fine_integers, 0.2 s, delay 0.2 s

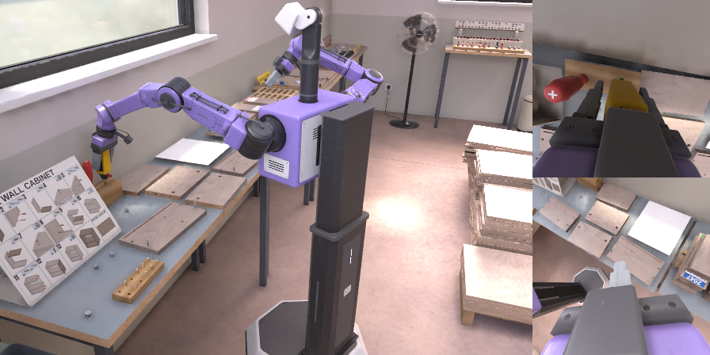R 459 -270 1176, 32 60 -73, 88 -47 0, 0. L 680 432 958, 25 11 -96, 38 -93 0, 62. Base. Camera -860 1262 1663, 59 -69 -42, -75 -66 1
45873,-27015,117561,-22423,-13480,-8906,0,67958,43214,95781,-30013,-5837,-4111,6217,0,0,0

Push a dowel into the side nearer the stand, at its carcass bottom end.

45870,-27017,117571,-22424,-13482,-8905,0,66058,42561,102656,-30004,-5825,-4112,6817,0,0,4
